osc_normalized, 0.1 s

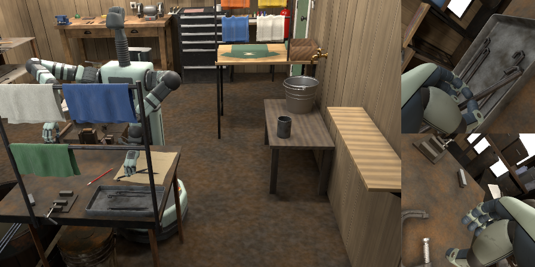R 426 -263 885, -1 0 -100, 100 -1 -1, 39, tips 12 13 104, 18 65 105, 3 65 105, -11 65 102. L 562 215 813, 0 1 -100, -100 -7 0, 0, tips 15 -30 90, 16 -47 91, 6 -38 54, -8 -36 48. Base. Camera 1741 892 1724, -85 -24 -47, -25 97 -4

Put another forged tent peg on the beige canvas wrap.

[0.000, 0.000, 0.000, 0.000, 0.000, 0.000, 0.02, 0.000, 0.000, 0.000, 0.000, 0.000, 0.000, 0.000, 0.000, 0.000, 0.000, 0.000, 0.000, -0.091, -0.015, -0.006, 0.000, -0.001, -0.007, 1.00, 0.000, 0.000, 0.000, 0.000, 0.000, 0.000, 0.000, 0.000, 0.000, 0.000, 0.000, 0.000, 0.000, 0.000, 0.000]
